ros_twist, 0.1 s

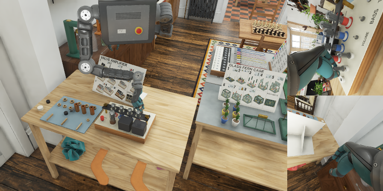R 378 76 1054, 0 -1 -100, -17 99 -1, 34, tips 15 22 125, 24 72 126, 7 71 126, -10 40 66. L -283 -58 927, -44 -44 -78, 70 -71 1, 7, tips 15 -31 124, 16 -60 126, 7 -45 62, -10 -43 56. Base. Camera -1348 141 1936, 76 -15 -63, -17 -98 3

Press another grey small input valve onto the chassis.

right_twist: {linear: {x: 0.000, y: 0.000, z: 0.000}, angular: {x: 0.00, y: 0.00, z: 0.00}}
right_gripper: {position: 0.034}
right_thumb: {thumb_x: 0.000, thumb_y: 0.000, thumb_z: 0.000}
right_index: {index_x: 0.000, index_y: 0.000, index_z: 0.000}
right_middle: {middle_x: 0.000, middle_y: 0.000, middle_z: 0.000}
right_ring: {ring_x: 0.000, ring_y: 0.000, ring_z: 0.000}
left_twist: {linear: {x: -0.003, y: 0.002, z: -0.023}, angular: {x: 0.00, y: 0.00, z: 0.00}}
left_gripper: {position: 0.000}
left_thumb: {thumb_x: 0.000, thumb_y: 0.000, thumb_z: 0.000}
left_index: {index_x: 0.000, index_y: 0.000, index_z: 0.000}
left_middle: {middle_x: 0.000, middle_y: 0.000, middle_z: 0.000}
left_ring: {ring_x: 0.000, ring_y: 0.000, ring_z: 0.000}
cmd_vel: {linear: {x: 0.000, y: 0.000}, angular: {z: 0.00}}
